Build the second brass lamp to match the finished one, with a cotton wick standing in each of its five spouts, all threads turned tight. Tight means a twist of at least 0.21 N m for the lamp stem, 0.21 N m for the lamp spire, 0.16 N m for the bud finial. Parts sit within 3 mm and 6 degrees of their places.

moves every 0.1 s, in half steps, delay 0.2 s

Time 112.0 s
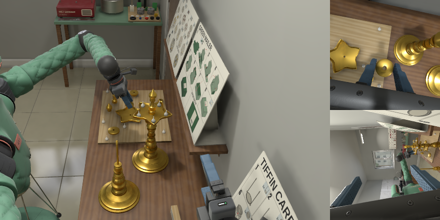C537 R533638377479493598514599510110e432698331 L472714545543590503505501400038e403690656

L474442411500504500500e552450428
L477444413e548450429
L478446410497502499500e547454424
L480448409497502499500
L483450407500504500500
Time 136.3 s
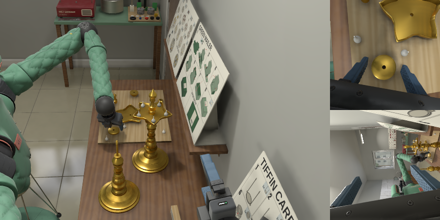C537 R533638377479493598514599510110e432698331 L450765562508591541598500480073e402678653

hold
L498498501
L498498501500500500460
L498498501500500500460
L498498501500500500460
L498498501500500500490
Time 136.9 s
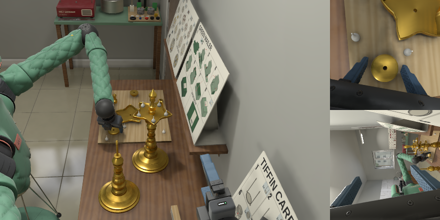C537 R533638377479493598514599510110e432698331 L450768562509591541598500480058e403681653

L498498501500500500490
L498498501500500500490
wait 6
L498500501
hold
hold
L499470494e506482487
L500440484500502500500e505464481
L501416464500510500500e510454470
L504408449500516500500e517454462
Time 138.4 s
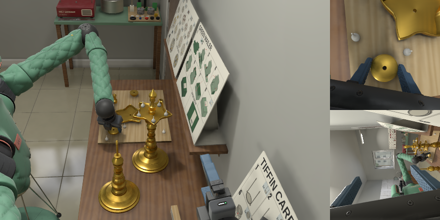C537 R533638377479493598514599510110e432698331 L450766562508591541598500480057e403679653

L506408438500522500500e521454454
L509412434500528500500e524456450
L512418432500530500500e525460452
L513418429499532498500e524464450
L513420429499536498500e524468450
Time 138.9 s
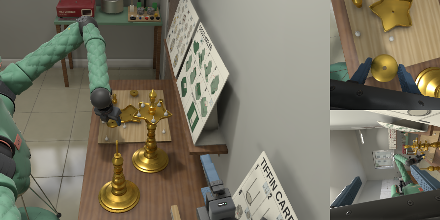C537 R533638377479493598514599510110e432698331 L453741546516591539592501461057e407663641

L510424428500538500500e522470451
L513428429500538500500e523474453
L512430432500536500500
L511432430499536498500
L509438431499536498500
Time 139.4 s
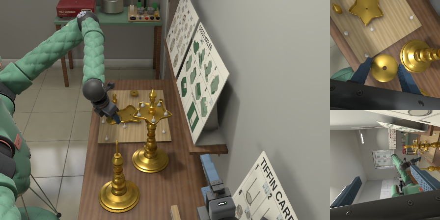C537 R533638377479493598514599510110e432698331 L456723528527591533576501435057e410655632

L513436429500538500500
L513438429500538500500e524486450
L511438423499538498500e524486448
L511438418499536498500e528490443
L514442416500536500500e531496439
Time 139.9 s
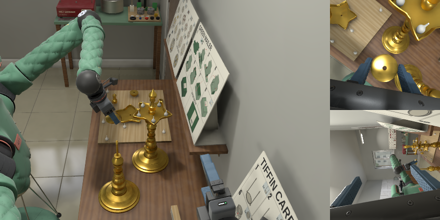C537 R533638377479493598514599510110e432698331 L460706509536591521549501413057e414650621

L517442410500536500500e533496431
L519446404499534498500e534498425
L519452404499530498500e536500422
L522464402499526498500e538504416
L521480408499522498500e536510417
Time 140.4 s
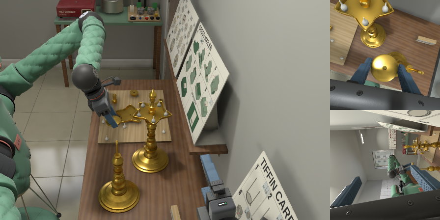C537 R533638377479493598514599510110e432698331 L465691485541591508518501402057e420646605

L517506431499516498500e531518436
L509526462499508498500e525522461
L503520486
L499504498
hold
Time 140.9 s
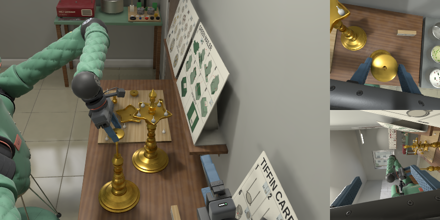C537 R533638377479493598514599510110e432698331 L471691463542591501500501400057e428648588

hold
L497508502498500501500
L496520505
L496520505
L497514502
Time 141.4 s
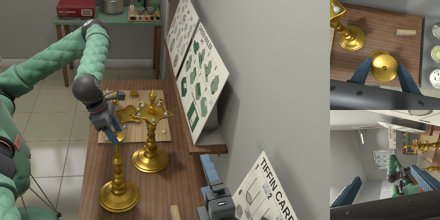C537 R533638377479493598514598510110e432698331 L471692463542591500500500400057e428649588

L497506502
L497500502
hold
hold
L498528501
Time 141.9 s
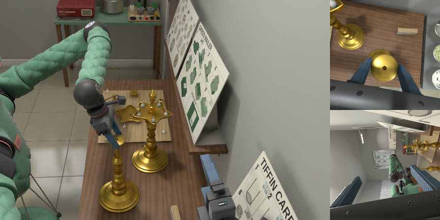C537 R533638377479493598514599510110e432698331 L471696464542591500500500400057e429651589

L498560501e521532492
L497572502e521534492
L496558500e518530491
L496540500
L497516502
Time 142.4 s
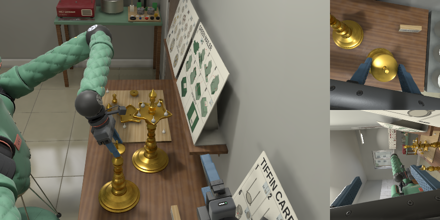C537 R533638377479493598514599510110e432698331 L471710464542591500500500400057e432656589

L497504502
hold
hold
hold
L498498501500500500516
hold
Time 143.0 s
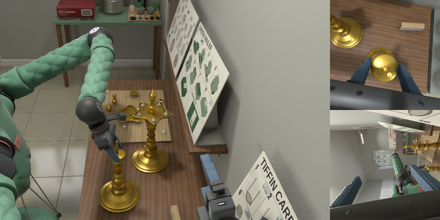C537 R533638377479493598514599510110e432698331 L471713464542591500500500400057e433657589

hold
hold
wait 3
L472482512
L448468527
L441466553
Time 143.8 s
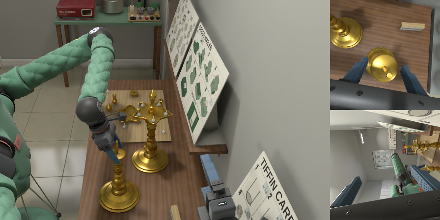C537 R533638377479493598514599510110e432698331 L471713464542591500500500400073e433658589

L445474578e473494568
L461486597501498502500e470504582
L472496604e468514590
L480506609501498502500e466524594
L486508607500496500500e463528593
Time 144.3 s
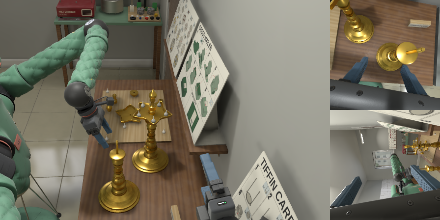C537 R533638377479493598514598510110e432698331 L459707480543591500501500400073e425654605

L487510606500496500500e459530591
L487512606500496500497
L491514604501496502500
L494516605501496502500
L494516609500496500500e442540585
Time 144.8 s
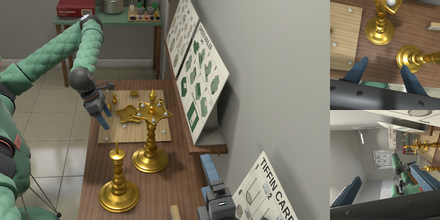C537 R533638377479493598514599510110e432698331 L455710511542591501504499400070e410662637

L495516606502496499500e439536580
L496518608502494499500e437540574
L497518607500494500497e434544573
L498518609500496500500e430544569
L501518605500496500500
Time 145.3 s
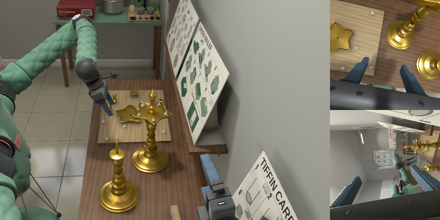C537 R533638377479493598514599510110e432698331 L454716540542591503508500400070e390673661

L501522605500496500500
L501522605500496500500
L503520604502494499500e431540544
L505522605e429538541
L508524605500496500497e432538534
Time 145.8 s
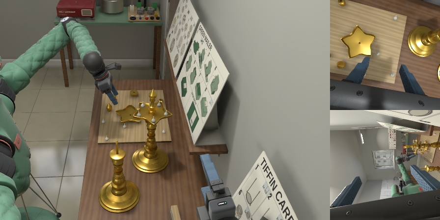C537 R533638377479493598514599510110e432698331 L455721566542591504511499401067e373683674

L509526602500494500500
L512526600
L513530602500496500500
L515532601500496500500
L516532603502496499500e454526514
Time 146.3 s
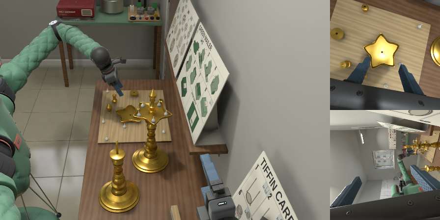C537 R533638377479493598514599510110e432698331 L458728593542591506515500401064e352693685

L517532600502496499500
L518536599
L522540597500496500500
L521540592
L521548588
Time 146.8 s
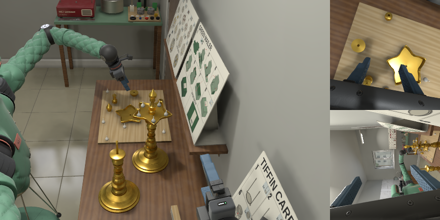C537 R533638377479493598514599510110e432698331 L464739623541591508519500402064e336703690

L521552584502498499500
L516550556e497512502
L508544533e503510501
L502524515
L499508505
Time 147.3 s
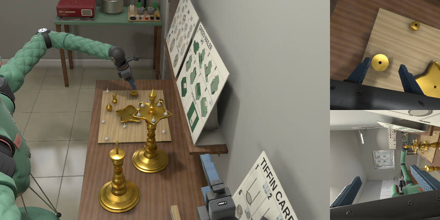C537 R533638377479493598514599510110e432698331 L469753643541591509520500402064e331708691

hold
hold
L499520498499498498500
L499542498
L497548499
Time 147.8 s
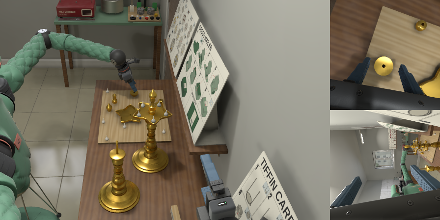C537 R533638377479493598514599510110e432698331 L470755644541591509520501402064e331709691

L498538501
L498520501
L498506501
hold
hold
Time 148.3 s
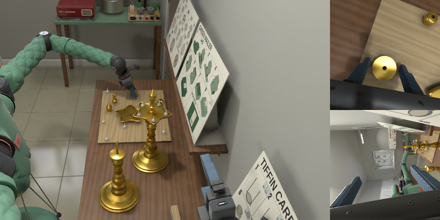C537 R533638377479493598514599510110e432698331 L470766644542590509521500402064e331713691

L498498501500498500460
L498498501500498500460
L497498499500500500460
L496496500500500500460
L497496502500500500490
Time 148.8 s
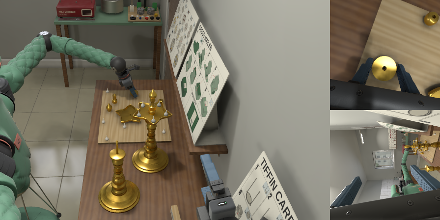C537 R533638377479493598514599510110e432698331 L470766644541591509522500402048e332713691

L498496501499500498490
L498496501499500498490
hold
hold
hold
hold
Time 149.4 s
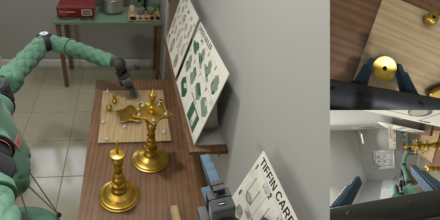C537 R533638377479493598514599510110e432698331 L470766644542590509522500402048e331713691

hold
hold
hold
L497496499
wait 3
L495468489
L492442475e517478497
L487426452500502500500e523470495
L484426432
L485428422
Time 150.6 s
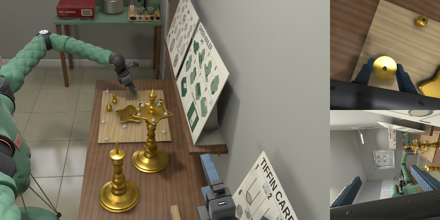C537 R533638377479493598514599510110e432698331 L469758640542590509522500402048e332711691

L487434417500502500500
L487436414500504500500
L487438414e554462486
L486438412498504501500
L488438411
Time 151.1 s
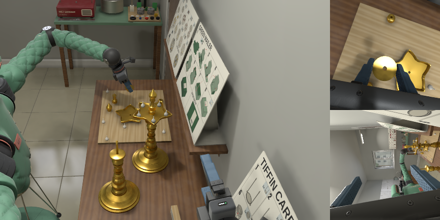C537 R533638377479493598514599510110e432698331 L466741618542590508520500402048e340703689

L490440410500504500500
L491444412
L491442409500504500500e572454468
L491444409500504500500
L491442409499504498500
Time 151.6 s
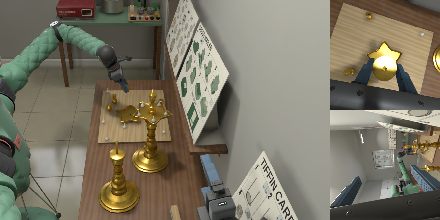C537 R533638377479493598514599510110e432698331 L463725594542590507517500401048e355693684

L491446409498504501500
L493446408500504500500e574452452
L495448407500504500500e574450448
L495448404499504498500e573452444
L497450403499506498500e574456441
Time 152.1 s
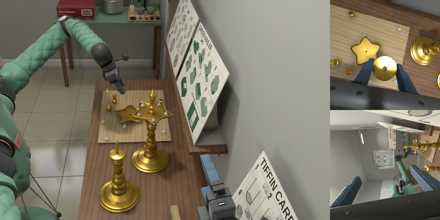C537 R533638377479493598514599510110e432698331 L462710566542591506513500401048e376677671

L498452405e571454436
L498454405500504500500e570456431
L499454402500504500500e570456427
L502456403500504500500e568458423
L502458403499504498500e564460421
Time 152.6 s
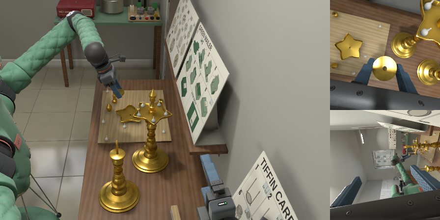C537 R533638377479493598514599510110e432698331 L462698540542590504509500400048e393664654

L503460402499504498500e562464418
L505462401500504500500e560466414
L506464398500504500500e559468408
L505468401499504498500e553472411
L507468400499504498500e553474407
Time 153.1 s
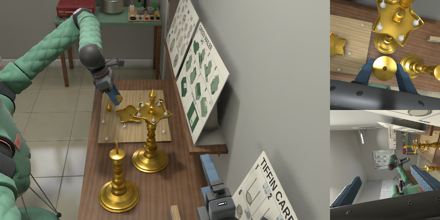C537 R533638377479493598514599510110e432698331 L464690516542591503506501400048e405654637

L508472401499504498500e548476405
L510476398e546478399
L511482399500502500500e543484398
L511488399500504500500e542490400
L510500400e540498401
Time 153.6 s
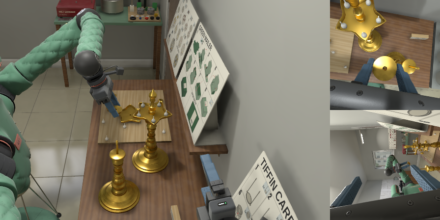C537 R533638377479493598514599510110e432698331 L467683488543590502503500400048e416646613

L511510407499502498500e538502404
L508524432
L503530458
L500520484
hold
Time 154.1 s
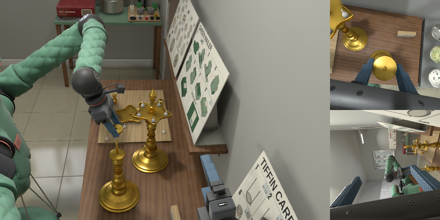C537 R533638377479493598514599510110e432698331 L471688464543590501501500400048e425644588

hold
hold
L498508501
L499520503
L500524504
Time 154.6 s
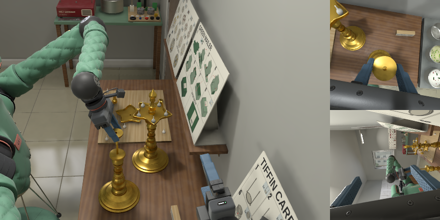C537 R533638377479493598514598510110e432698331 L471690463543590501501500400048e426645588

L498516504
L497506502
hold
hold
hold
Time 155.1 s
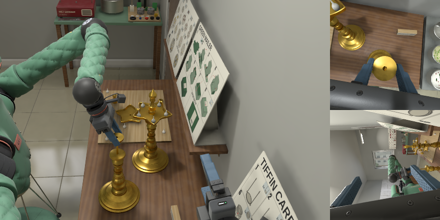C537 R533638377479493598514599510110e432698331 L471694464543590501501500400048e427647588

L496524500e513518494
L496552500e518528496
L498560501e520532495
L498550501e520530495
L496530500e515522493
L496516500e511516495
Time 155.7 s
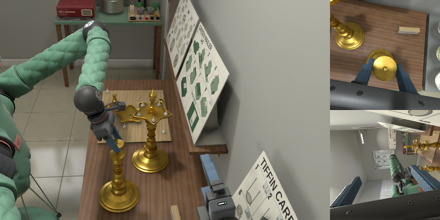C537 R533638377479493598514599510110e432698331 L471704464543590501501500400048e429650589

Le509512492
L498496501
hold
hold
L498496501497502499515
hold
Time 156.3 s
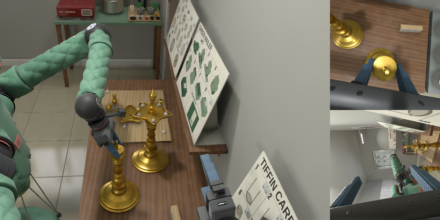C537 R533638377479493598514599510110e432698331 L471709464543590501501500400048e430653589

L498496501500500500500
hold
hold
hold
hold
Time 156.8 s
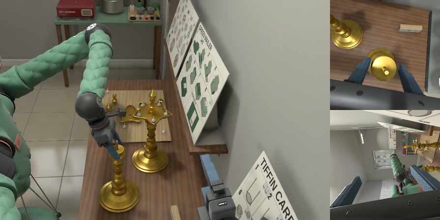C537 R533638377479493598514599510110e432698331 L471709463543591500501500400063e431653589

hold
L472480508
L448466518
L442464547e478482537
L452476574502498503497e475492560
L466490598502498508500e474508577
L479506607504496510500
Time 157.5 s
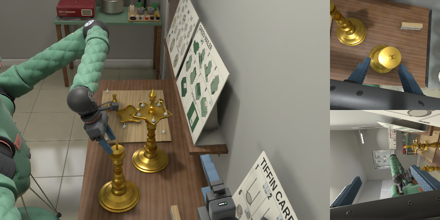C537 R533638377479493598514598510110e432698331 L463704468543590500501500400063e427649594

L486516612506496510495
L490522610507496512486
L492526606506496513500e476534576
L493530607506496513491e472534573
L495532604507496512500e474538569
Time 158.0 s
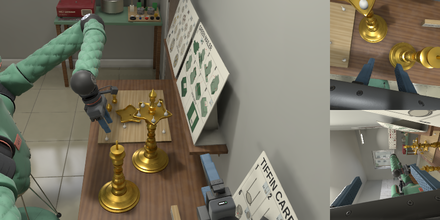C537 R533638377479493598514599510110e432698331 L458707499535594505504504400046e416655623

L498536604508494514492e475542567
L503540604507494515500e473542563
L503542601507494515493e473542559
L507546599507494515500e476544552
L509546595506496513496e477544547
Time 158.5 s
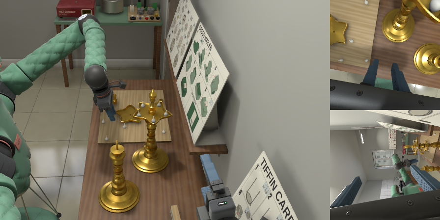C537 R533638377479493598514599510110e432698331 L458717527522597512507510401022e406665642

L512548596506496513500e478546544
L513550595507496512500e479542539
L517554593507496512500
L518556590506496513500
L518556587505496511500
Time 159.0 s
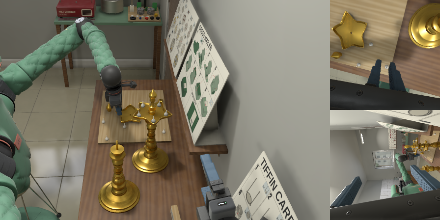C537 R533638377479493598514599510110e432698331 L461729550511598517509516402018e399674654

L520560586505496509500e483540527
L520560579504496507500e486536523
L518564576504496507500e489540521
L512558554e497538514
L508550533501500502500e507532503
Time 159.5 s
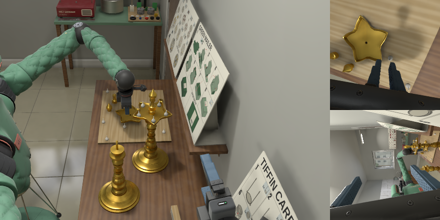C537 R533638377479493598514599510110e432698331 L468748575499598522511522403018e391687665

L503526512
hold
L497498499
hold
hold
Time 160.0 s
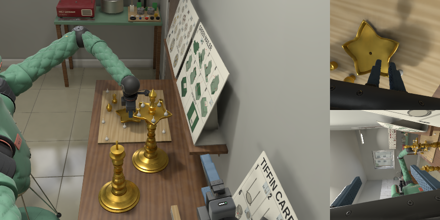C537 R533638377479493598514599510110e432698331 L470757581497597522511523403018e391690666

hold
L496520498
L495540496500498500500
L498546501
L499534505
L496522505
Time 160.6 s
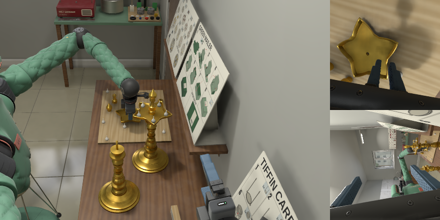C537 R533638377479493598514599510110e432698331 L469763580497597522512523403018e392694666

hold
L497498502
L498496501500500500482
hold
L498498501
